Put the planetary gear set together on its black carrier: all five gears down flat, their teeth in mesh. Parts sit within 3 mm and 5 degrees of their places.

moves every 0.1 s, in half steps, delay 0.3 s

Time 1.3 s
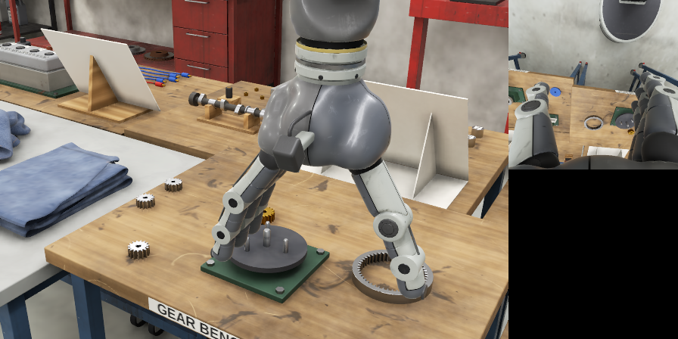C525 R516582374500600500411500546152t500408676i530590678m500590678r470590678e432477335

hold
B504500500
B515500500
B529500500
B542500500
B552500500
B557500500
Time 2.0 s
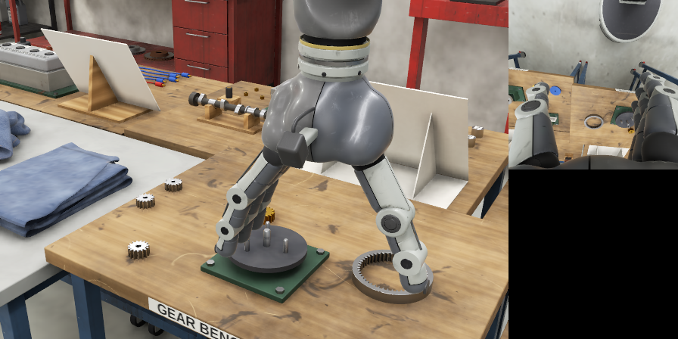C525 R518582377500600500411500546152t500408676i530590678m500590678r470590678e433477337

B558500500
B556500500
B549500500
B539500500
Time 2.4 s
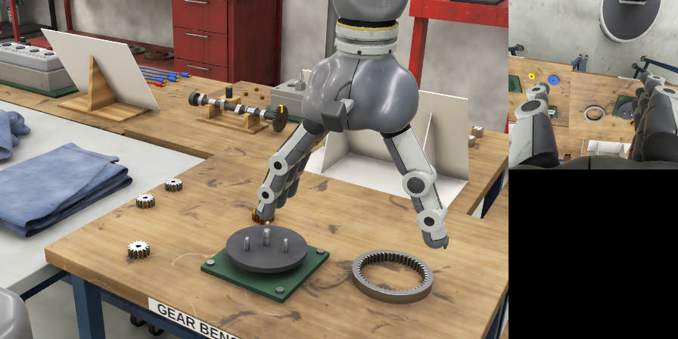C525 R528582398500600500411500546152t500408676i530590678m500590678r470590678e443477356

B526500500
B512500500
hold
hold
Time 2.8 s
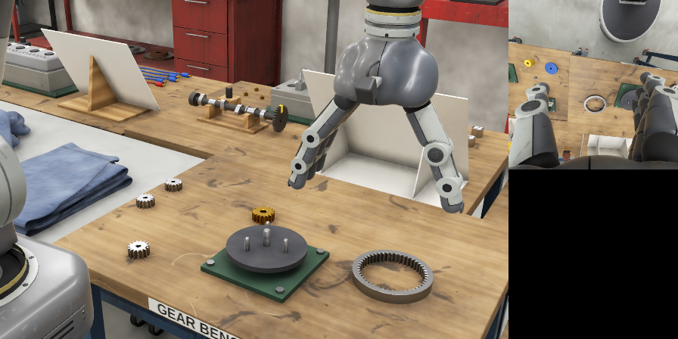C525 R538582416500600500411500546152t500408676i530590678m500590678r470590678e453477375

hold
hold
hold
hold
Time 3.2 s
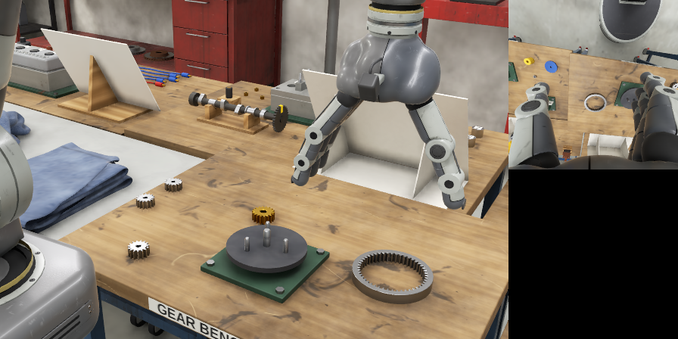C525 R538582417500600500411500546152t500408676i530590678m500590678r470590678e455477378

Ri500502499r500502499
Ri500510495r500510495
Ri500520490r500520490
Ri500523487r500523487
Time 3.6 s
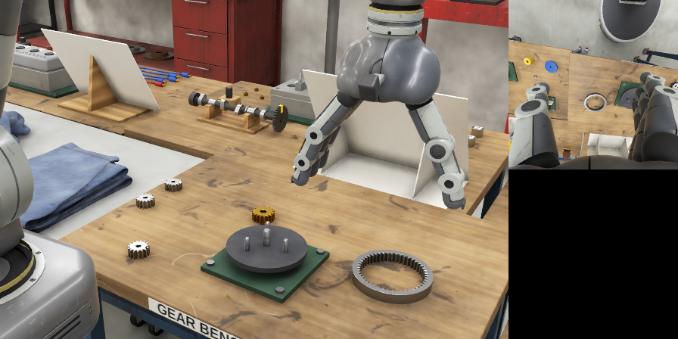C525 R538582417500600500411500546152t500408676i530590678m500590678r470590678e455477378

Ri500525484r500525484
Ri500516489r500516489
Ri500511492r500511492
hold
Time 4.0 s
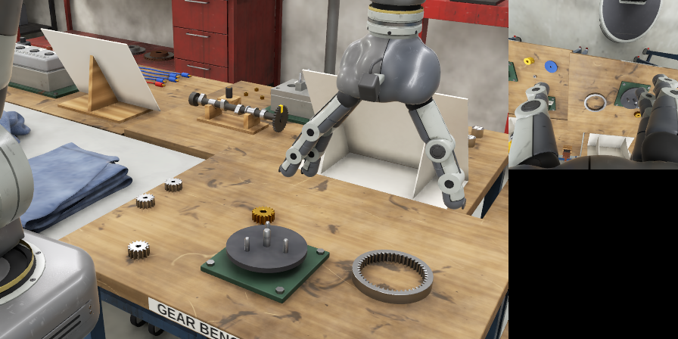C525 R538582417500600500411500546152t500407676i530611668m500590678r470611668e455477378

hold
R497504509t500508500m500493500
R494510523t500512500m500488500
R489518541t500511500m500489500
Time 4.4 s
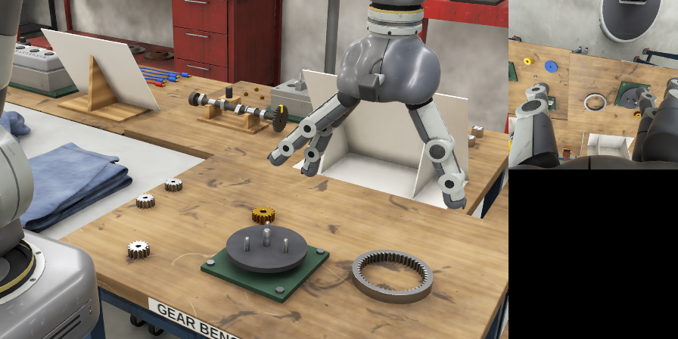C525 R538582417500600500411500546152t500407676i530624658m500590678r470624658e455477378

R484524556t500509499m500490499
R478530571500498500500t500508499m500490499
R476536583500496500500t500507500m500489500
R475540591500494500500t500507500m500488500
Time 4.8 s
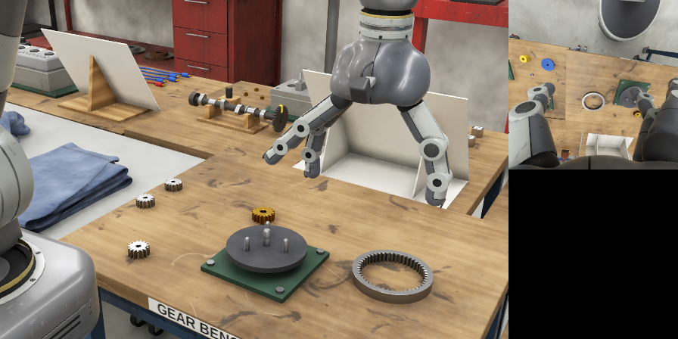C525 R537585423500600500411500546136t500419676i530625657m500578679r470625657e456478379

R476538594t500507500m500488500
R475538591503496499500t500507500m500488500
R473540590503494499500t500508500m500488500
R475540593500494500500t500508499m500488500
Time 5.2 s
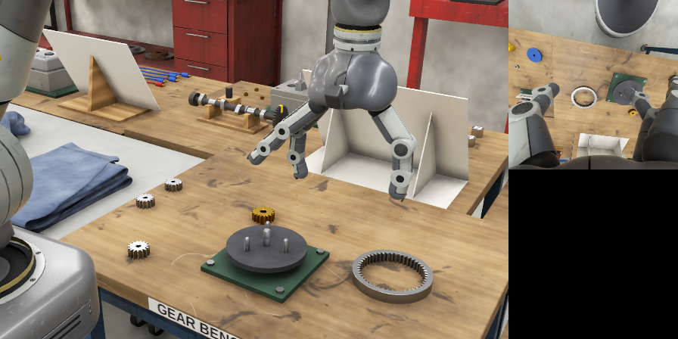C525 R531593442500600499410500543114t500427676i530625657m500565678r470625657e464481382

R475538593500494500500t500509500m500489500
R475538593503494499500t500509500m500495500
R473538590503494499500t500510500m500496500
R475538591t500510500e538538552
